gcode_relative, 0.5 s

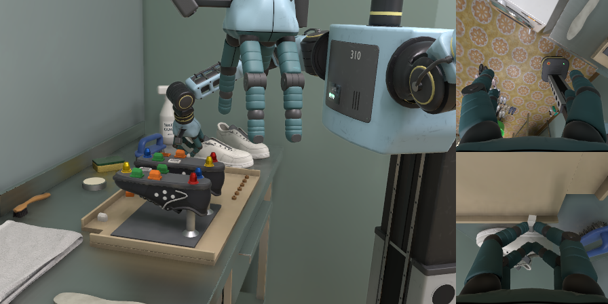R 346 -582 990, -21 -44 -87, 90 -44 0, 4, tips 19 -10 130, 19 10 130, -19 5 128, -19 -5 128. L 430 387 1312, 0 0 -100, 0 -100 0, 112, tips 19 66 131, 19 -66 131, -19 -66 131, -19 66 131. Base. Camera 574 853 1413, -23 -93 -28, -97 23 3

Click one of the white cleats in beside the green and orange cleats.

T1 G91 G1 X28.3 Y82.2 Z73.7 A-0.2 B0.0 C28.7 S0.0
T1 M100 (thumb) 0.0 -2.3 1.4
T1 M100 (index) 0.0 2.1 2.0
T1 M100 (middle) 0.0 2.8 2.2
T1 M100 (ring) 0.0 -2.3 1.5
T2 G91 G1 X0.1 Y0.4 Z-0.1
